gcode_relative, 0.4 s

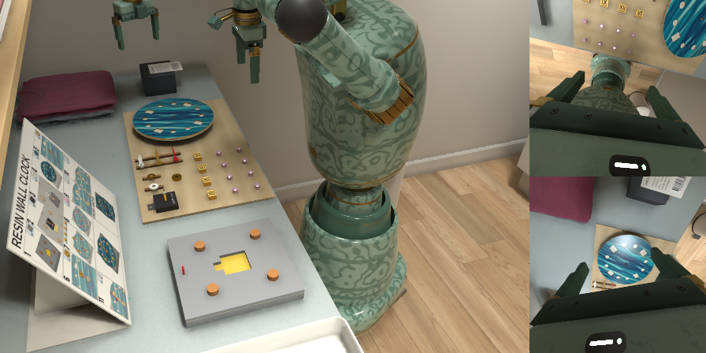R 585 -381 249, 1 1 -100, -90 -43 -1, 110. L 350 -13 287, 0 0 -100, 0 -100 0, 110. Base. Camera 668 1104 820, -25 -76 -60, -95 31 1

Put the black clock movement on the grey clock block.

T1 G91 G1 X1.5 Y0.0 Z-45.7 A0.1 B0.2 C0.0 S110.0
T2 G91 G1 X1.6 Y-0.9 Z-44.8 A0.0 B0.3 C0.0 S110.0
